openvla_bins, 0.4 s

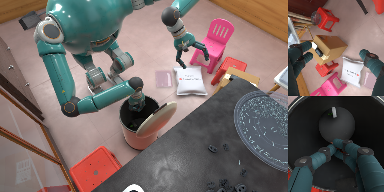R -39 72 1005, 0 54 84, 86 -43 27, 0, tips 0 -7 146, 12 2 146, -12 3 147. L 234 -160 805, 56 64 53, -82 33 46, 88, tips 0 53 146, 12 -52 147, -12 -52 147. Camera 1242, 0 -54 -84

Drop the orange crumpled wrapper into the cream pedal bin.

129 128 129 128 128 128 0 128 120 130 128 136 130 128 137 130 128 128 128 128 128 128 179 128 128 128 128 128 128 128 128 128
